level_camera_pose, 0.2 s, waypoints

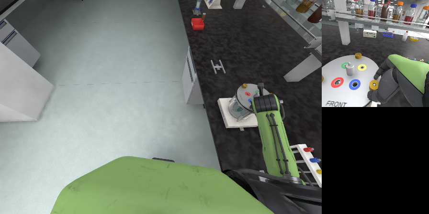R 509 556 303, 8 90 42, 98 0 -18, 21, tips 15 21 124, 16 71 125, 6 45 70, -10 41 63. Base. Camera 1589, 0 87 49, 100 0 0
R627639326508590542598500482021t500500500i500500500m500500500r500500500 B500500500

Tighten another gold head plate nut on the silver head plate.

R627637326508590542598500480021m500500503r500499503
